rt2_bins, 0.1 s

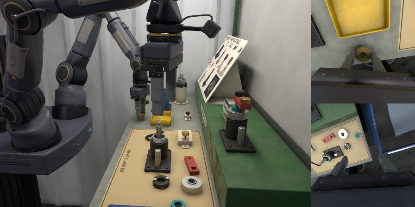R 518 -422 284, 0 0 -100, -23 -97 0, 82. L 382 178 41, -1 0 -100, -27 -96 0, 43. Base. Camera 540 -916 442, -8 95 -31, 100 8 0

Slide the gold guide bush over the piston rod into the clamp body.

0 128 128 128 128 128 128 65 129 124 140 128 128 128 178 128 128 128
